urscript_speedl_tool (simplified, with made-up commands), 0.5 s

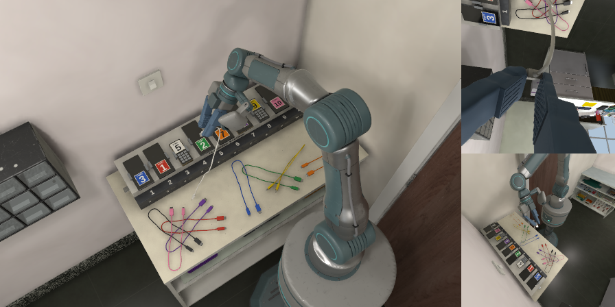R -105 1106 681, -47 80 -37, 47 -12 -87, 14. Base. Camera 2403, -3 88 48, 100 3 0

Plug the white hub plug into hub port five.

speedl(in_tool([0.077, 0.026, 0.077, 0.04, -0.21, 0.24]), a=5)
rq_move(255)
set_base([0.000, 0.000, 0.000])
